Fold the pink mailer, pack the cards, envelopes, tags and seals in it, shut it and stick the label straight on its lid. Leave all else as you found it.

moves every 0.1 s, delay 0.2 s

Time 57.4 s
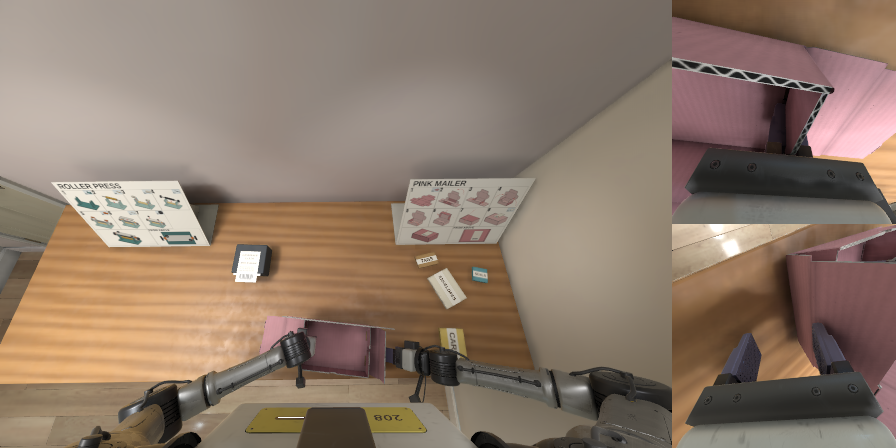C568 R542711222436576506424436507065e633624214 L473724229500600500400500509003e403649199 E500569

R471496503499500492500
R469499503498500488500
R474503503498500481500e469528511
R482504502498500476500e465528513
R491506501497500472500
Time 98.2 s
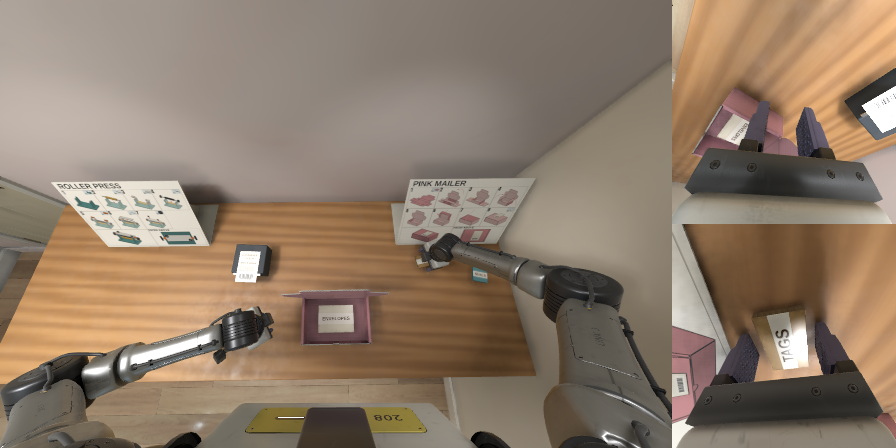C568 R594725304500600499524499403070e622615260 L446688243500600500448500585036e371624217 E500569

R500500499500500500476
hold
hold
hold
hold
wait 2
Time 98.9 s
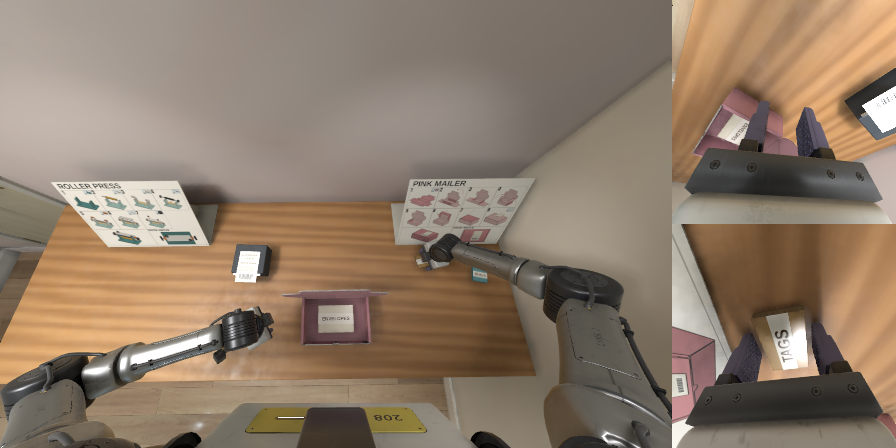C568 R594725303500600500524500403054e622615260 L446688243500600500448500585036e371624217 E500569

hold
R500498501
R500489500e506490501
R499477499500501500500e513483500
R494465491500505500500
R487461478500510500500
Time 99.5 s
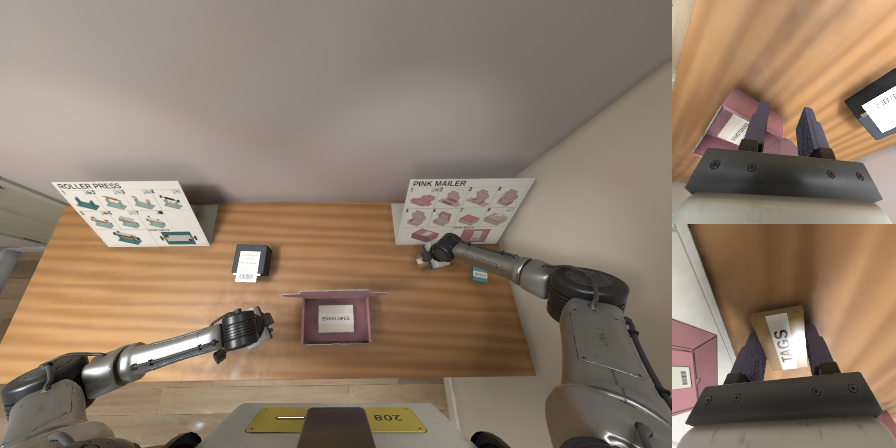C568 R593720303500600500523500403049e625612260 L446688243500600500448500585036e371624217 E500569

R477471463500516500500
R470484453500522500500
R465492446500524501500
R466493445500525501500
R466493446500525500500
